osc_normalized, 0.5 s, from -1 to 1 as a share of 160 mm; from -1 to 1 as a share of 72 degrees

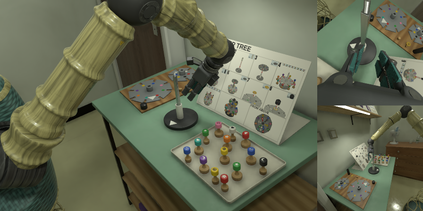R 736 -221 140, -10 58 -81, 99 17 0, 42. Base. Camera -15 -983 779, 51 67 -54, 73 -67 -15

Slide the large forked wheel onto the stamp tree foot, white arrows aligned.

[0.304, 0.497, 0.073, 0.001, 0.001, 0.170, 0.10, 0.000, 0.000, 0.000]
